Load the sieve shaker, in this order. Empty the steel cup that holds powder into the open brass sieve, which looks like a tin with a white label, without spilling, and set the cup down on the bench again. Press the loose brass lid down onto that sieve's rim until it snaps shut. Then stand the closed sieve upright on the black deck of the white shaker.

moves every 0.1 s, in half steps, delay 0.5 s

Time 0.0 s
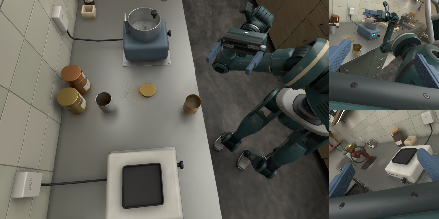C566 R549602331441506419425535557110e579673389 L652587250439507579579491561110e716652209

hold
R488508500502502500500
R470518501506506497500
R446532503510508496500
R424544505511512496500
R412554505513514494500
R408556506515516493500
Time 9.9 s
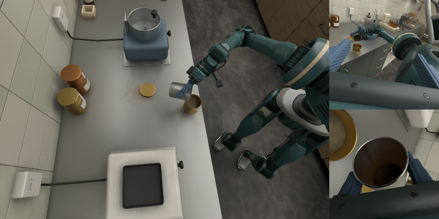C566 R524665338438559448476423441066e604659419 L652587250439507579579491561110e716652209

R507496495506492525500
R508496497502494522500
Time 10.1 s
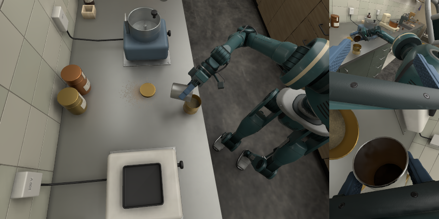C566 R524664337435554447492425434066e607661419 L652587250439507579579491561110e716652209

R506496499500496520500
R506496499500498520500
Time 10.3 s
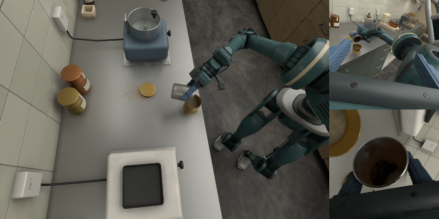C566 R525664336432549446504428430066e610664419 L652587250439507579579491561110e716652209

R508496497502498522500
R508496499502498522500e534528486
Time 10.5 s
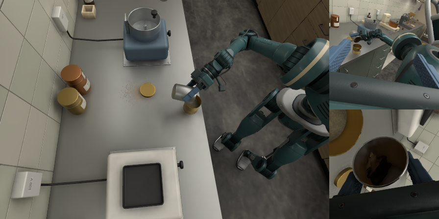C566 R526664336429545445511431429066e612665419 L652587250439507579579491561110e716652209

R508496499500498522500e537536477
R506494499500498522500e535532480
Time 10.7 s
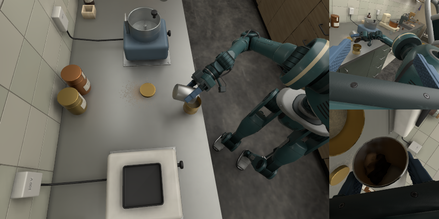C566 R527664335427539444519433428066e615666419 L652587250439507579579491561110e716652209

R506494499500500522500
R508494499500500520500e533524480
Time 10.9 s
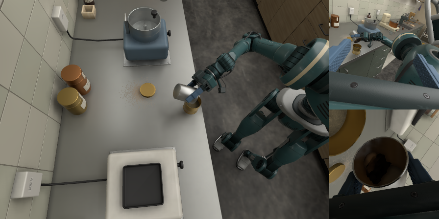C566 R527663335424532443526435428066e619669418 L652587250439507579579491561110e716652209

R510494498500500520500e536526475
R508494501500500522500e533522480
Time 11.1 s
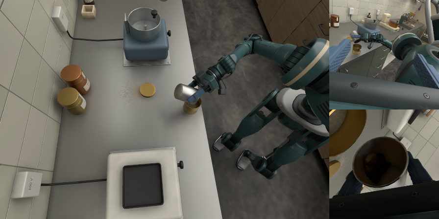C566 R528663335423528443531438428066e621670417 L652587250439507579579491561110e716652209

R508496501500502522500e531516482
R508496501502502522500e529516481
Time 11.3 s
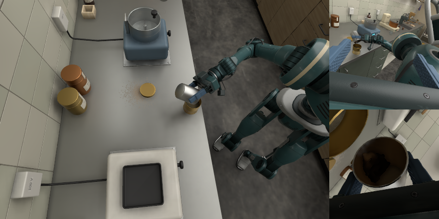C566 R529662335421522443536441428066e625674414 L652587250439507579579491561110e716652209

R508496501502502522500e530518476
R508498501500502522500e527514481
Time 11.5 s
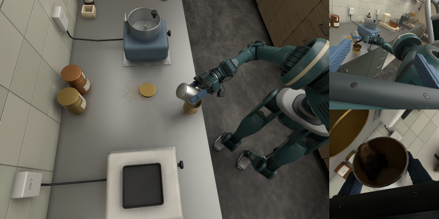C566 R530662335419514443542445428066e630678411 L652587250439507579579491561110e716652209

R508498501500502520500e524510486
R508496501501502520500e518506489
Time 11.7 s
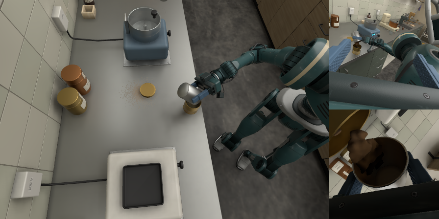C566 R531661335418509443545447428066e632679410 L652587250439507579579491561110e716652209

R506498499500502512500e511504492
hold
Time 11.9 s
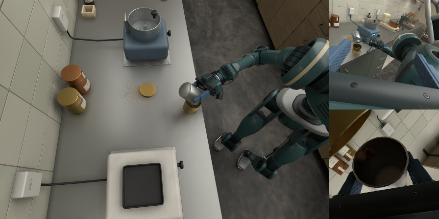C566 R532661335418502443549452427066e636681408 L652587250439507579579491561110e716652209

R500500500
hold
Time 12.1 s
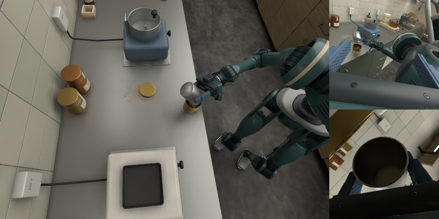C566 R533661335417494444553457426066e640683405 L652587250439507579579491561110e716652209

hold
hold
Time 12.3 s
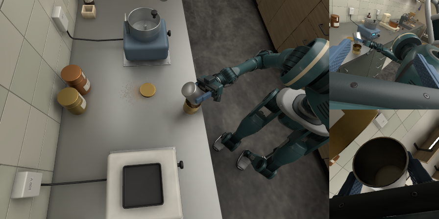C566 R534660335417489445555461426066e641683404 L652587250439507579579491561110e716652209

hold
hold
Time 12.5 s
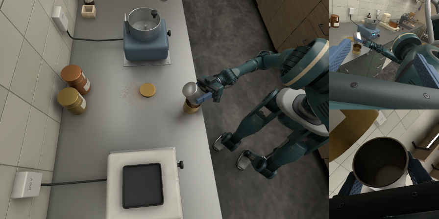C566 R534661335417488445555461426066e641683404 L652587250439507579579491561110e716652209

hold
hold
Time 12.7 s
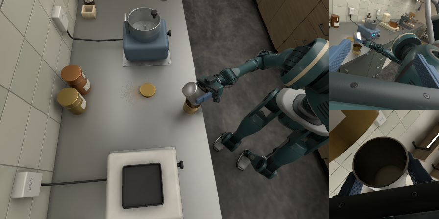C566 R534660335417488445555461426066e641683404 L652587250439507579579491561110e716652209

hold
hold
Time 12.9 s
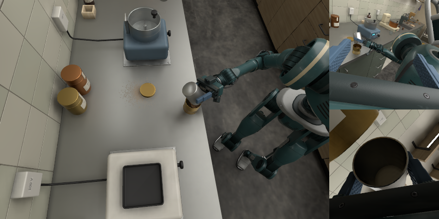C566 R534660335417488445555461426066e641683404 L652587250439507579579491561110e716652209

hold
R494490501500500490500
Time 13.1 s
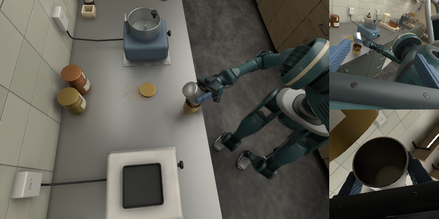C566 R534660335417488445555461426066e641683404 L652587250439507579579491561110e716652209

R490482500500500478500
R486474498499498470500
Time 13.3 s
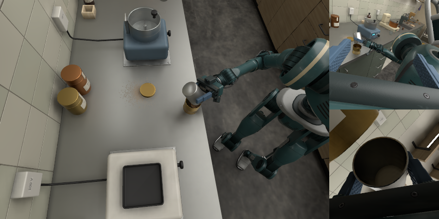C566 R534660335417488445555461426066e641683404 L652587250439507579579491561110e716652209

R482472501496500464500
R478474502495502462500
